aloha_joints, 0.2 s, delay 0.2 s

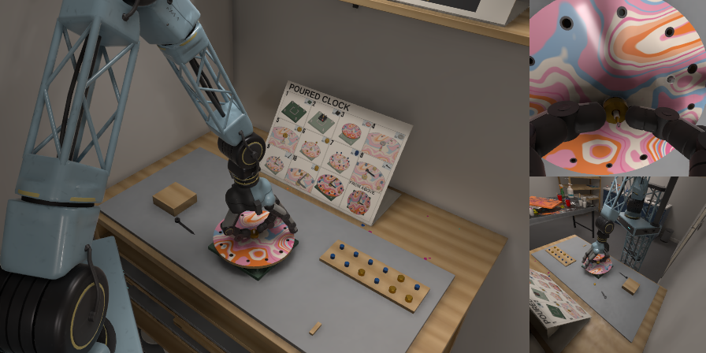R joints -56 37 -21 123 27 18 13, 513 329 922, 13 0 -99, 99 1 13, 17, tips 0 -23 158, 30 95 176, 0 17 160, -30 95 176. Torso joints 582. Camera 164 -516 1778, 32 74 -59, 92 -39 2
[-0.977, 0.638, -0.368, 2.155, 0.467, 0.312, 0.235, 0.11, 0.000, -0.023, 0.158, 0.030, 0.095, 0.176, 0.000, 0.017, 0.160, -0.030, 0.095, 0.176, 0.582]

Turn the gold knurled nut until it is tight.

[-1.223, 0.745, -0.649, 2.100, 0.665, 0.488, 0.871, 0.02, 0.000, -0.017, 0.154, 0.030, 0.095, 0.176, 0.000, 0.006, 0.154, -0.030, 0.095, 0.176, 0.582]
